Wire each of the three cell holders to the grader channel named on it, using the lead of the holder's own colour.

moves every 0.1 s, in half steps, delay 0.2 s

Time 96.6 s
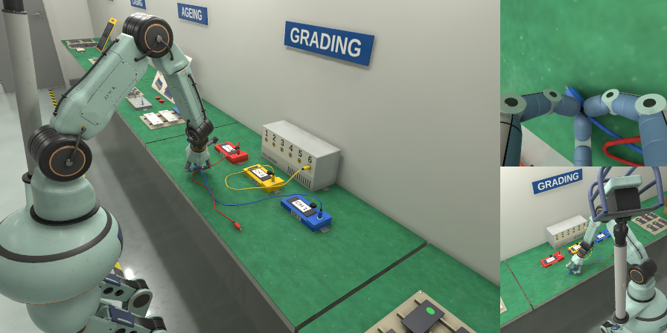C531 R450663536484587547529550418006t500488631i508504632m489505632e435531479

R513450504503454472500t500502500i495498497
R515454505502444468500t500502499i494497496m506498497
R513458504500440465500t500503499i493497496m507498496
R511462504500440465500
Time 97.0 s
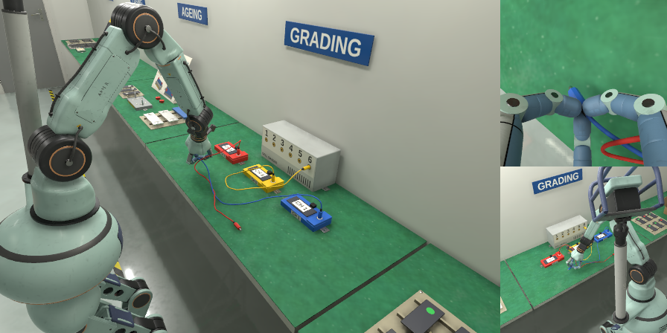C531 R452653536486588546551546428005t500489631i508503632m490504632e430524474

R513464504498440463500
R514468502496440465500m507498496
R514468502496440465500
R515470505494440466500i492498495
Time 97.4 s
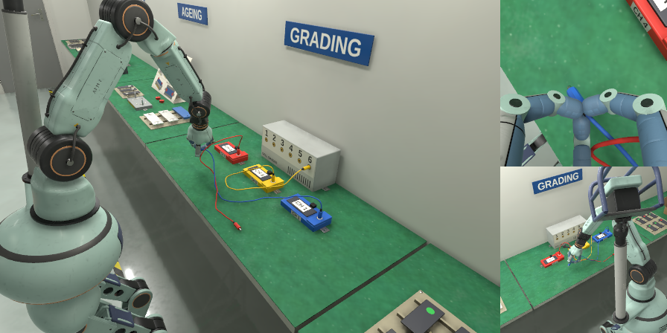C531 R455644537490591540587527459003t500491630i508503632m490504632e425520471

R517474505492440466500
R519476505492440466500m508498496
R522478504490440466500
R524482504488440465500t500502500
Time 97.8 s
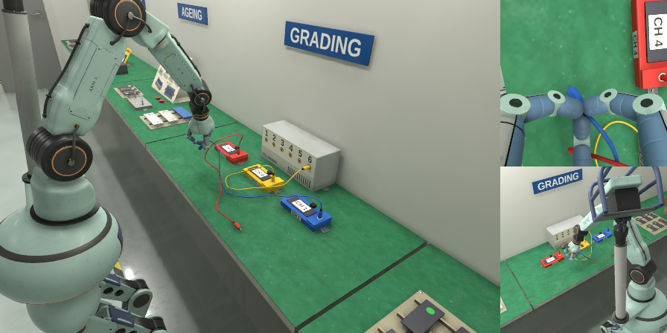C531 R459638537498594533600501502003t500491630i508502632m490503632e421517470

R525488507488440467500
R525492507485442469500
R526496505483442469500t500502499i492497495
R527498507481440468500
